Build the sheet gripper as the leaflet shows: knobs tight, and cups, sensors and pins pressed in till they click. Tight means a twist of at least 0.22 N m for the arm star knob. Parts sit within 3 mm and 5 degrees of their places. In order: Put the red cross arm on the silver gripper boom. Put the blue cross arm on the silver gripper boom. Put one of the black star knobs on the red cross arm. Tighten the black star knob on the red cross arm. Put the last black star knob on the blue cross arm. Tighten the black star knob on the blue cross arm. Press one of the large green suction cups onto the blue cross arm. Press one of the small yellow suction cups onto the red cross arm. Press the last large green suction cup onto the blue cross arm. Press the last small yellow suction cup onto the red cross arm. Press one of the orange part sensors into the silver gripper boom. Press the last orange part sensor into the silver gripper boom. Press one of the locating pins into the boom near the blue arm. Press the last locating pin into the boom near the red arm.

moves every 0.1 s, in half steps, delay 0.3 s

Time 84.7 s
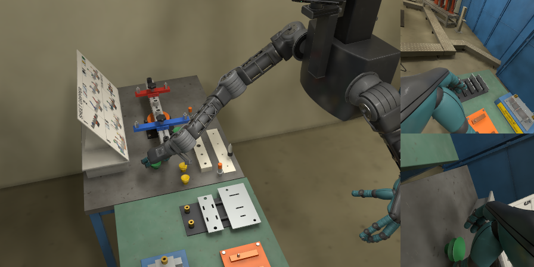C541 R446791534480582554406500465064t515507624i524587625m506587625r490540566e530731591 L600704397425563520505475597096t515512623i521394624m504394625r487393622e678741448

R499508504
hold
hold
Rt500508500i500493500m500494500
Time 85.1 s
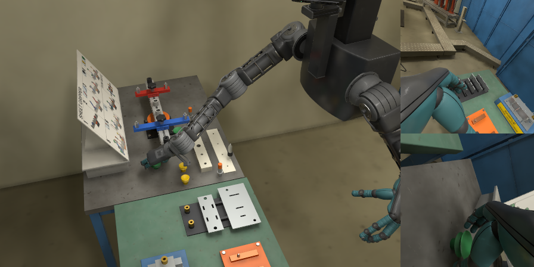C541 R445796537480582554406500465064t515507624i524587625m506587625r490540566e531732591 L600704397425563520505475597096t515512623i521394624m504394625r487393622e678741448

Rt500514500i500487500m500488500
Rt500514500i500487500m500488500
Rt500511500i500488500m500488500
Rt500505500i499498500m500497499
Rt502522495i498492498m500491496r500500497
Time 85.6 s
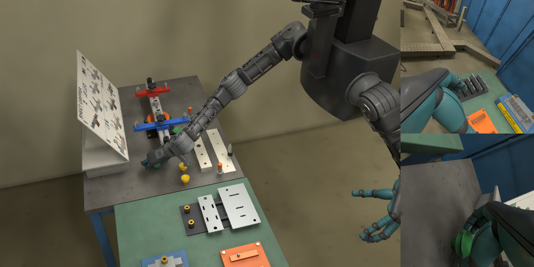C541 R445796537480582553406500465046t515517624i524578625m506578625r490540566e531732591 L600704397425563520505475597096t515512623i521394624m504394625r487393622e678741448

Rt503538487i498486496m499485493
Rt504540485i498482495m499482493r500500497
Rt504540485i498478495m499478493r500500497
Rm500478493
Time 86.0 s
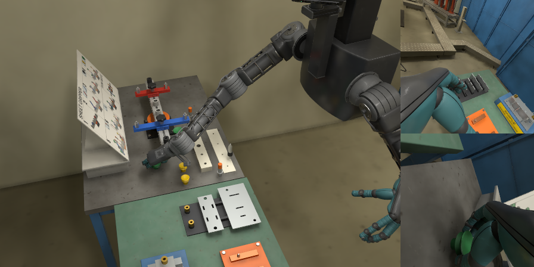C541 R445796537480582553406500465041t515519624i523574625m506576625r490540564e531732591 L600704397425563520505475597096t515512623i521394624m504394625r487393622e678741448

Rt503539485i498478494r500500497
Rr500500497
hold
Rr500501497
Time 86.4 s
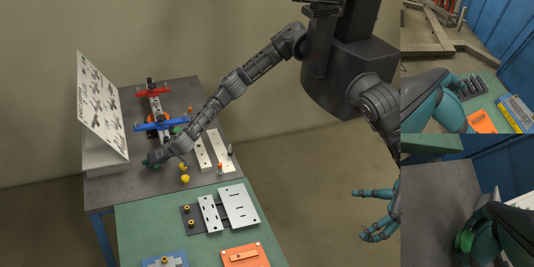C541 R445796537480582553406500465039t516521624i524574625m506575625r490540561e531732591 L600704397425563520505475597096t515512623i521394624m504394625r487393622e678741448

hold
hold
Rr500501499
hold
R500496500
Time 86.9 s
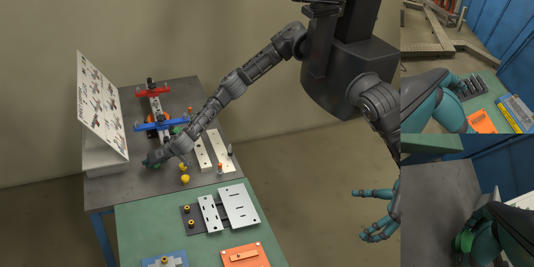C541 R445796537480582553406500465039t515520624i524574625m506575625r490542556e531732591 L600704397425563520505475597096t515512623i521394624m504394625r487393622e678741448

R501482496e493490506
R500464492
R488446493500496500500
R475440500500494500500
R471446509500494500500
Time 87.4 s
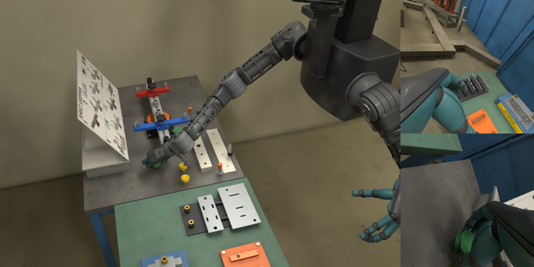C541 R445793536480582553406499465039t515520624i524574625m506575625r490542556e529730592 L600704397425563520505475597096t515512623i521394624m504394625r487393622e678741448

R476462512
R486480510500498500500
R495492503
hold
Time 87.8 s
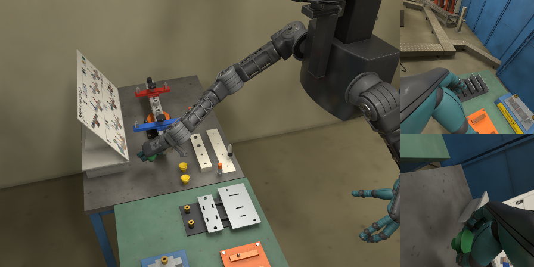C541 R440782537478582553408500462039t515520624i524574625m506575625r490542556e527727595 L600704397425563520505475597096t515512623i521394624m504394625r487393622e678741448

hold
R490482511500498500500
R480458521498496499500
R470430538498494499500
R465412551495492497500
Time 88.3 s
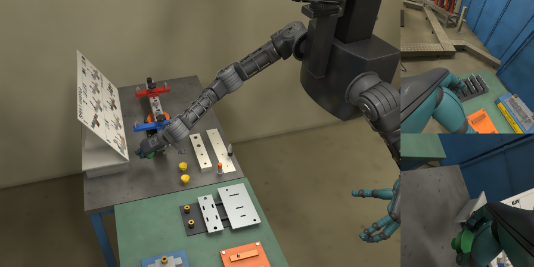C541 R439781538477582553408500461039t515520624i524574625m506575625r490542556e526726596 L600704397425563520505475597096t515512623i521394624m504394625r487393622e678741448

R461398561495488497500e477462569
R458396567495486497500e482458572
R463410577495486497500e488464573
R472432583493488496500
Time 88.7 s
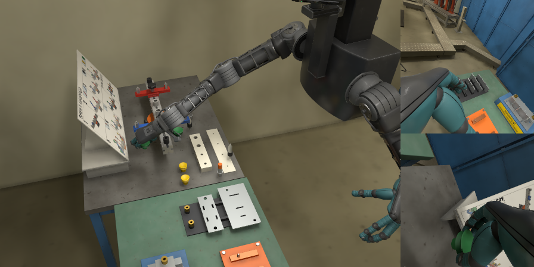C541 R433766546476584549410500457039t515520624i524574625m506575625r490542556e522721607 L600704397425563520505475597096t515512623i521394624m504394625r487393622e678741448

R481466576495492497500
R488494560498496499500
R495508532t504540484m500480494r500501500
R498504511
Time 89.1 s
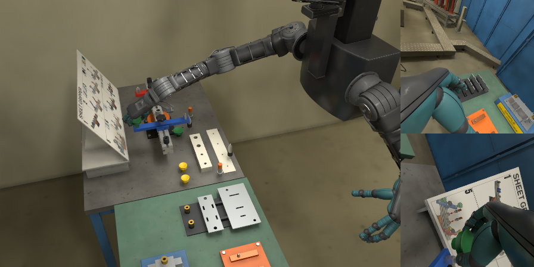C541 R426749562474586543414500448039t515520624i524574625m506575625r490542556e521715621 L600704397425563520505475597096t515512623i521394624m504394625r487393622e678741448

hold
hold
R500510500502498501500
R500520500
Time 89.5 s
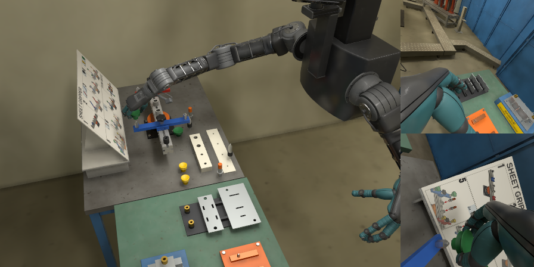C541 R424750568474586543415500447039t515521624i524574625m506575625r490543556e522715624 L600704397425563520505475597096t515512623i521394624m504394625r487393622e678741448

R502522500502500501500
R500516500
R500514500
R500518500
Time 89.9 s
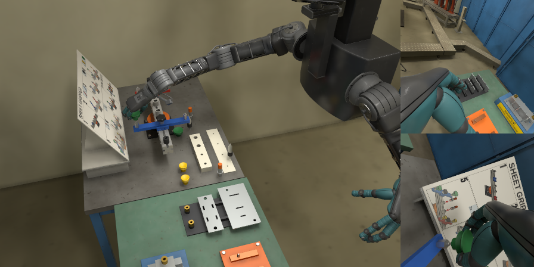C541 R424752568473586543416500447039t515521624i524574625m507575625r490543556e522716624 L600704397425563520505475597096t515512623i521394624m504394625r487393622e678741448

R502518500
R502516500
hold
hold
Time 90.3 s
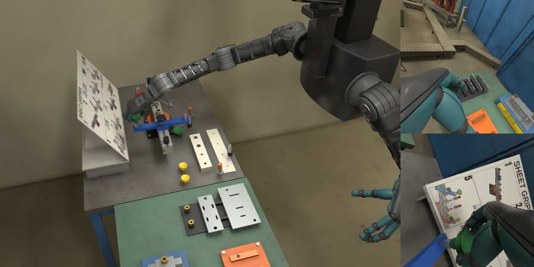C541 R424756568473586544415500447039t515521624i524574625m507575625r490543556e522718624 L600704397425563520505475597096t515512623i521394624m504394625r487393622e678741448

R500504500
R500498500
hold
R500498500
hold
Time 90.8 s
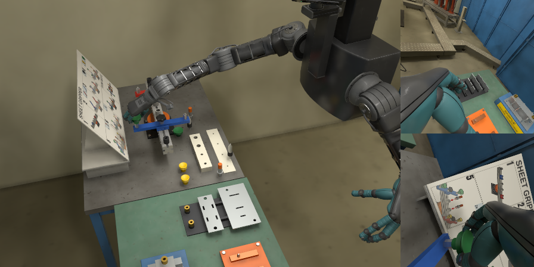C541 R424756567472586544415500447039t515520624i524573625m506575625r490543556e522718624 L600704397425563520505475597096t515512623i521394624m504394625r487393622e678741448

hold
Rt502522495i499490498m500489497
Rt499500500i500499500m500499500
Rt500498500i500502500m500502500
Rt500496500i500504500m500504500
Rt500490500i500509500m500509500r500499502
Ri499509500m500509500r500498506
Rt500495500i499504500m500503500r500497507
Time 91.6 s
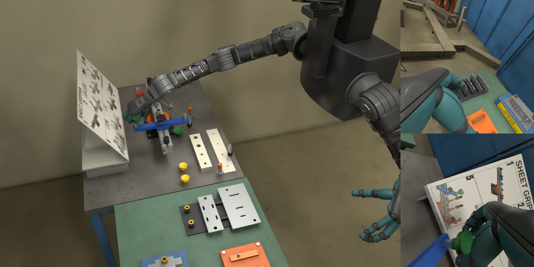C541 R424756567472586544415500447045t515517624i524576625m506578626r490543556e522718624 L600704397425563520505475597096t515512623i521394624m504394625r487393622e678741448

Rt501500500m500498500r500498506
Rt500502500r500499504
hold
Rt500501500r500500502
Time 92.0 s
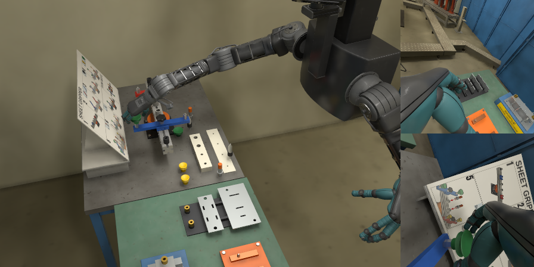C541 R424756567472586544415500447059t515510624i523583625m507584626r490540563e522718624 L600704397425563520505475597096t515512623i521394624m504394625r487393622e678741448

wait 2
R505482495t500496500i500504500m500505500
R513466485
R534470463
R556490443
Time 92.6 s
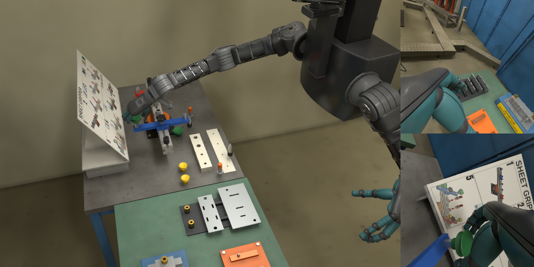C541 R425755567473586544415500447058t515510624i523584625m507583626r490540566e522717624 L600704397425563520505475597096t515512623i521394624m504394625r487393622e678741448

R579512426500496500500e506516490
R589528415500494500500e509522486
R592538412502492501500e509528477
R590544411502490501500
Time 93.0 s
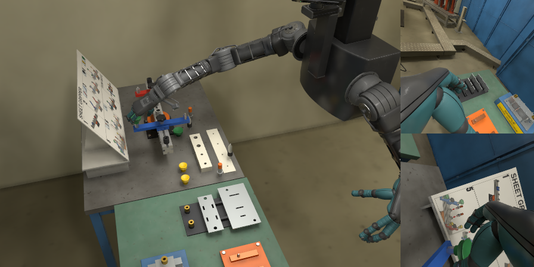C541 R435752557472586543416500446065t515507624i523587625m507587626r490540566e523719623 L600704397425563520505475597096t515512623i521394624m504394625r487393622e678741448

R588548413504488501500
R587552416504488501500
R585560418503486503500
R582568423502486501500
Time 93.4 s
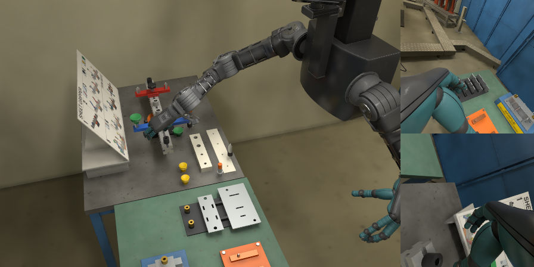C541 R454760539468584543420499440065t515507624i523587625m507587626r490540566e525725617 L600704397425563520505475597096t515512623i521394624m504394625r487393622e678741448

R577572426502488501500e520532456
R568570430502490501500e520526454
R553560444
R536544463500496500500
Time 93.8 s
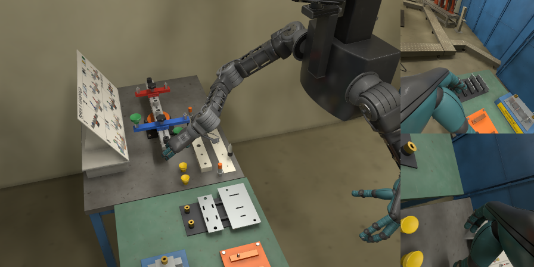C541 R471774523462583541426499433065t515507624i523587625m507587626r490540566e529733608 L600704397425563520505475597096t515512623i521394624m504394625r487393622e678741448

R518524481
R505508495500498500500
hold
hold
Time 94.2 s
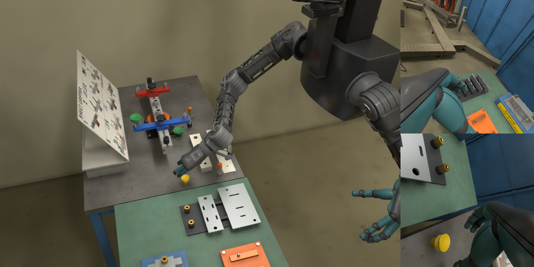C541 R480783514460582540428499431065t515507624i523587625m507587626r490540566e533736602 L600704397425563520505475597096t515512623i521394624m504394625r487393622e678741448

hold
hold
R496518501t500506500i500495500m500495500
R492536502
R494548501i500495500m500495500
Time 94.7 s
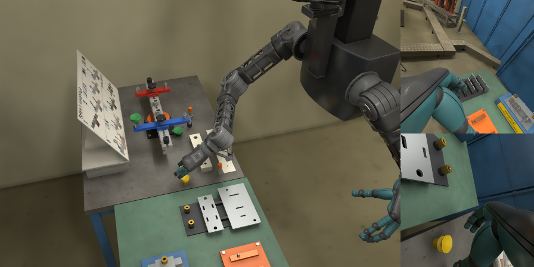C541 R480783514460582540428499430065t515507624i523587625m507587626r490540566e533737602 L600704397425563520505475597096t515512623i521394624m504394625r487393622e678741448

R496546501t500504500m500498499
R500542500t501515498i500492499m500492498r500501498
R500536500t500506499i500497500m500496499r500500499
R500520500t500497500i501500500m500500501r500500501
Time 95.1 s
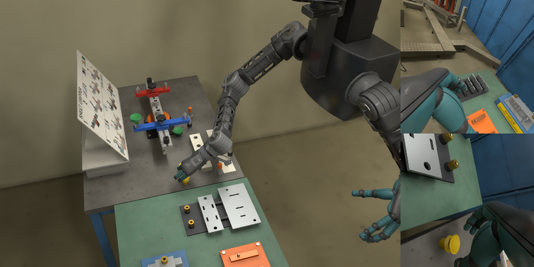C541 R478791514460582541428500430053t515513624i523581625m506582625r490540566e535739601 L600704397425563520505475597096t515512623i521394624m504394625r487393622e678741448

R500506500i500503501m500503501r500500501
hold
hold
Rt500507500i500494500m500494500
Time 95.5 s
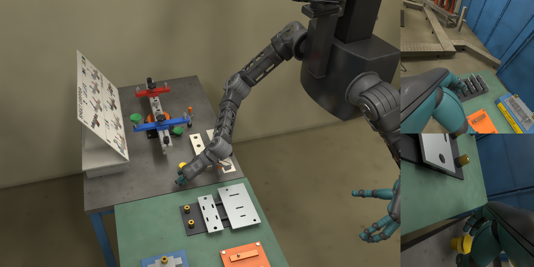C541 R479796514460582540428499430048t515516624i524579625m507579625r490540566e536740600 L600704397425563520505475597096t515512623i521394624m504394625r487393622e678741448

Rt500513500i500488500m500488500
Ri500487500m500488500
Rt500511500i500488500m500488500
Rt500497500m500500499
Rt501514496i499493497m499494497r500500499
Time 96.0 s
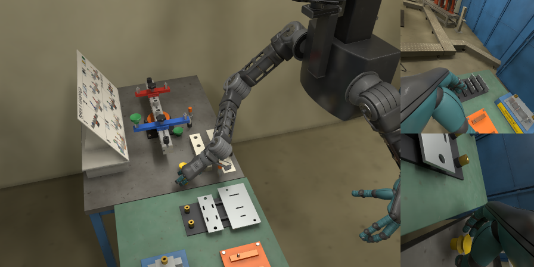C541 R479796514460582540428499430034t515523624i524571626m507572625r490540566e536740600 L600704397425563520505475597096t515512623i521394624m504394625r487393622e678741448

Rt503531489i498488495m499488494r500500497
Rt505543481i497483492m499482492
Rt505540482i497481493r500500497
Ri497479493m499480492r500500497
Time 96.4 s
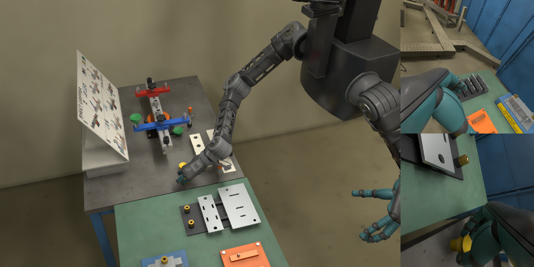C541 R479796514460582540428499430028t515524624i524565625m506568625r490540565e536740600 L600704397425563520505475597096t515512623i521394624m504394625r487393622e678741448

Ri498479493
Rt504538483m500480492r500500497
hold
Rr500501497
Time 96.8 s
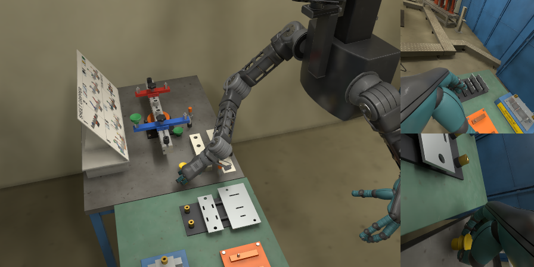C541 R479796514460582540428499430026t515527624i523567625m505568625r490541561e536740600 L600704397425563520505475597096t515512623i521394624m504394625r487393622e678741448

hold
hold
R500498500r500501498
R500484502
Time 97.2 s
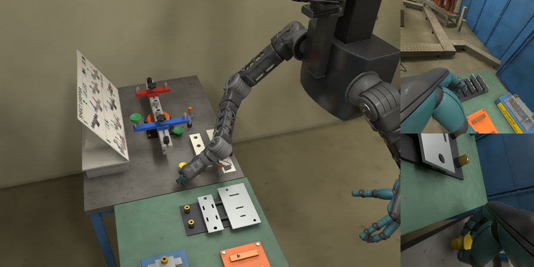C541 R478796514460582540428499430026t515527624i524566625m506568625r490541557e536740600 L600704397425563520505475597096t515512623i521394624m504394625r487393622e678741448

R499464506
R497448521e482484529
R496444536e482482543
R496454542e486484544
R498466535
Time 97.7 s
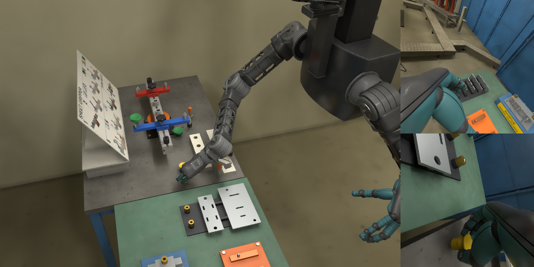C541 R479791515460582540428499430026t515527624i524566625m506568625r490542556e534738603 L600704397425563520505475597096t515512623i521394624m504394625r487393622e678741448

R498482519
hold
hold
R500500500
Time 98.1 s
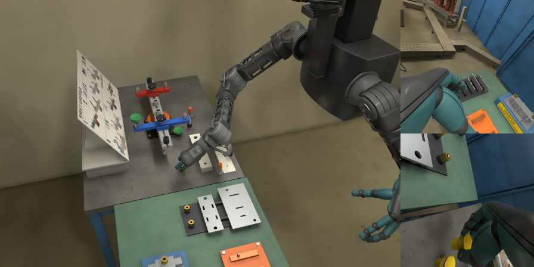C541 R478783523460582540428499430025t515527624i524566625m506568625r490542556e532736611 L600704397425563520505475597096t515512623i521394624m504394625r487393622e678741448

R499498504
R498486519
R495470540
R491454568
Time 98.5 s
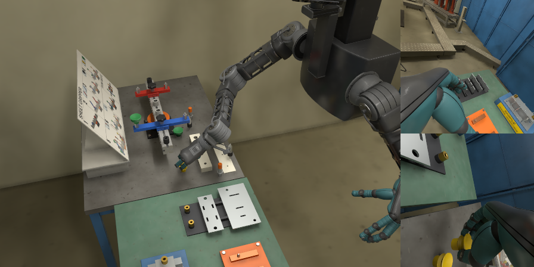C541 R478782523460582540428499430025t515527624i524566625m506568625r490542556e532736611 L600704397425563520505475597096t515512623i521394624m504394625r487393622e678741448

R490444587
R485438602
R483436611e504454604
R480438616e511446606
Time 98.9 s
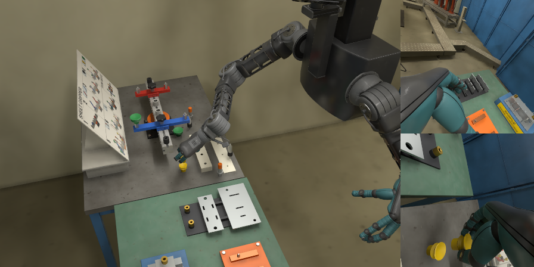C541 R476775533460582540428499430025t515527624i524566625m506568625r490542556e531732623 L600704397425563520505475597096t515512623i521394624m504394625r487393622e678741448

R478440616498500500500e521442604
R476448617e530440602
R475452619498500499500e536432598
R471454620496502499500
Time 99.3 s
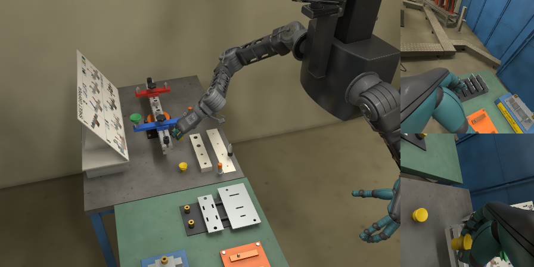C541 R472762556460582540428499430025t515527624i524566625m506568625r490542556e534722645 L600704397425563520505475597096t515512623i521394624m504394625r487393622e678741448

R467456621
R466466623496500501500
R466474623
R468488627496500501500
